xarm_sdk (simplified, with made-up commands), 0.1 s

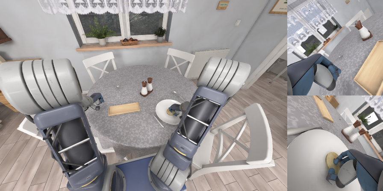R 533 -339 8, 3 2 -100, 91 42 4, 8, tips 15 24 90, 15 53 92, 5 38 54, -8 36 48. L 660 166 131, 28 -23 -93, -90 27 -34, 0, tips 18 -37 67, 15 -39 104, 5 -37 63, -8 -34 55. Camera 142 -18 631, 71 -16 -69, -22 -98 0
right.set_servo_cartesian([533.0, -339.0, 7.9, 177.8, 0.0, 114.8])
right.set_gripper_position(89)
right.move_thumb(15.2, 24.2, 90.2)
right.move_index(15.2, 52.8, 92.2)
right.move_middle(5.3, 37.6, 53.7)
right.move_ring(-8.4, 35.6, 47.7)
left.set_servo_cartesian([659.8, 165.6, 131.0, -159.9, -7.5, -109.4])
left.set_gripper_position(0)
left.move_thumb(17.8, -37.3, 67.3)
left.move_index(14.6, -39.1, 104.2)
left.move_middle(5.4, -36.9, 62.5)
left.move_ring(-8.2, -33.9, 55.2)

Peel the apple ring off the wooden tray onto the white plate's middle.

right.set_servo_cartesian([533.1, -338.6, 7.9, 177.8, 0.1, 114.8])
right.set_gripper_position(0)
right.move_thumb(14.3, 26.8, 89.4)
right.move_index(15.7, 48.7, 90.4)
right.move_middle(5.4, 37.7, 53.6)
right.move_ring(-8.4, 35.6, 47.6)
left.set_servo_cartesian([659.7, 165.9, 130.9, -159.9, -7.5, -109.4])
left.move_thumb(18.5, -37.7, 67.0)
left.move_index(14.1, -40.2, 105.2)
left.move_middle(5.5, -36.8, 63.0)
left.move_ring(-8.2, -33.9, 55.1)
